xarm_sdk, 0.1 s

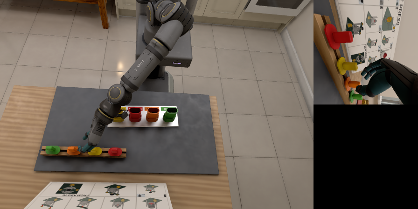R 636 -251 101, 13 -68 -73, 98 -3 21, 25, tips 13 20 105, 20 59 105, 5 58 105. Base. Camera 805 -59 782, -44 8 -90, -2 100 10
arm.set_servo_cartesian([635.6, -250.6, 100.6, 163.7, 40.9, 77.2])
arm.set_gripper_position(269)
arm.move_thumb(12.5, 20.3, 104.7)
arm.move_index(20.2, 58.5, 105.4)
arm.move_middle(5.2, 58.1, 105.2)
base.move(0.0, 0.0, 0.0)

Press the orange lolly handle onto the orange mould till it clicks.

arm.set_servo_cartesian([654.8, -289.7, 81.0, 177.2, 48.4, 90.7])
arm.set_gripper_position(271)
arm.move_thumb(12.6, 19.6, 104.7)
arm.move_index(19.6, 58.2, 105.4)
arm.move_middle(5.2, 58.0, 105.3)
base.move(0.1, 0.1, 0.0)
